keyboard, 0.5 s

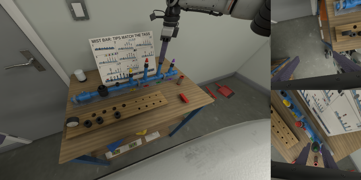R 160 282 504, 0 100 0, 37 0 93, 41. L -444 275 39, 0 100 0, 95 0 31, 128. Base. Head -18 49. Camera 465, 0 75 66, 100 0 0

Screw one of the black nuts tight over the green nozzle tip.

R> q56
